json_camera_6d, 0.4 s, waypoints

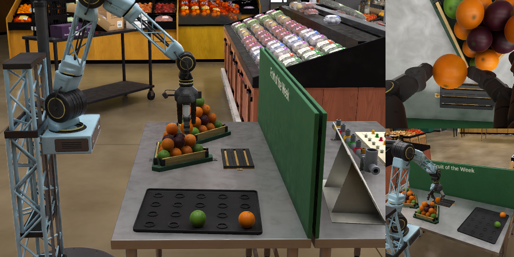R -26 -12 2359, 1 96 27, -1 -27 96, 51, tips 0 -38 176, 30 98 176, 0 36 178, -30 94 176. Base. Camera 845, -1 -96 -28
{"arm": {"position": [-0.026, -0.012, 2.359], "rotation": [-1.000, 0.014, -0.006, -0.010, -0.274, 0.962], "gripper": 0.051, "thumb": [0.000, -0.038, 0.176], "index": [0.030, 0.098, 0.176], "middle": [0.000, 0.036, 0.178], "ring": [-0.030, 0.094, 0.176]}, "base": [0.000, 0.000, 0.000]}

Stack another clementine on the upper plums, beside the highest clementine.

{"arm": {"position": [-0.044, -0.027, 2.440], "rotation": [-1.000, 0.017, -0.023, -0.027, -0.282, 0.959], "gripper": 0.037, "thumb": [0.000, -0.032, 0.174], "index": [0.030, 0.098, 0.175], "middle": [0.000, 0.027, 0.176], "ring": [-0.030, 0.094, 0.176]}, "base": [0.000, 0.000, 0.000]}
